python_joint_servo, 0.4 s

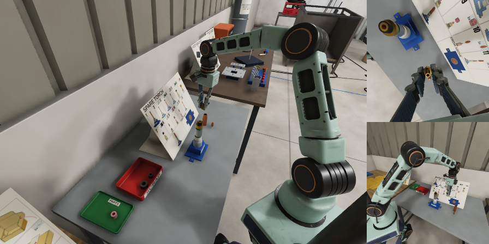R joints 19 34 28 82 -17 68 -102, 587 3 202, 2 0 -100, 92 40 2, 17. Torso joints 303. Base. Camera -54 491 721, 68 -40 -62, -49 -87 3
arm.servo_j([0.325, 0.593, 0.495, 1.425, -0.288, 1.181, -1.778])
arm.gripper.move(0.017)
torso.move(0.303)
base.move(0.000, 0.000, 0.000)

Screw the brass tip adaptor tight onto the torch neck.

arm.servo_j([0.440, 0.463, 0.726, 1.571, -0.317, 1.224, -2.509])
arm.gripper.move(0.009)
